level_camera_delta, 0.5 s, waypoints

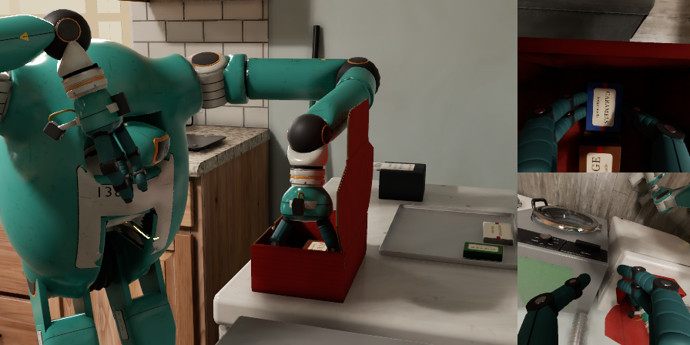R -191 229 893, 35 94 -4, 1 4 100, 37, tips 0 -28 145, 12 27 146, -12 27 146. L 77 411 1020, -3 98 -18, -95 3 32, 45, tips 0 32 145, 12 -30 146, -12 -30 146. Base. Camera 435, 0 23 97, 100 1 0

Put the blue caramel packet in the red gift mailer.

R500500500500500500501t500500500i500500500m500500500 L500500501500500500507t500504500i500496500m500496500 B500500500
